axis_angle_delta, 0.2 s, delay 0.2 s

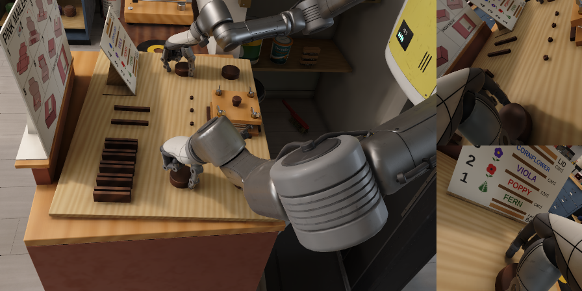R 610 -390 28, 0 1 -100, 95 -32 0, 43, tips 11 3 134, 18 76 134, 7 48 72, -11 45 66. L 574 60 32, 0 -1 -100, -71 71 0, 36, tips 13 -14 134, 18 -82 135, 7 -49 67, -11 -46 60. Base. Camera 581 687 735, -10 -72 -69, -99 3 11

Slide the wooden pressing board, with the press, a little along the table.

right position: -1.1 -1.4 0.0; rotation: -0.73 -0.45 0.52 1.2; gripper: 5.4; thumb: 0.0 0.2 0.0; index: -0.1 2.6 0.1; middle: -0.1 -0.1 0.8; ring: 0.0 -0.1 0.5
left position: 0.2 0.3 -0.3; rotation: 0.38 0.03 0.92 0.8; gripper: 2.1; thumb: 0.1 -2.3 -0.3; index: 0.2 2.3 -0.5; middle: 0.0 0.0 0.0; ring: 0.0 0.0 0.0
base: 0.0 0.0 0.0
